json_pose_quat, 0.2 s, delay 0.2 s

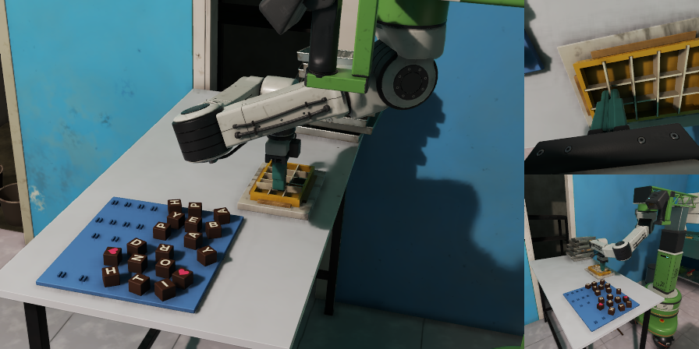R 579 -198 51, -3 0 -100, -1 -100 0, 2. Base. Camera 289 1256 811, 20 -87 -45, -97 -24 4
{"arm": {"position": [0.579, -0.198, 0.051], "rotation": [0.001, 1.000, -0.005, -0.016], "gripper": 0.002}, "base": [0.000, 0.000, 0.000]}

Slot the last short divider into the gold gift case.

{"arm": {"position": [0.578, -0.198, 0.040], "rotation": [0.002, 1.000, -0.005, -0.001], "gripper": 0.000}}
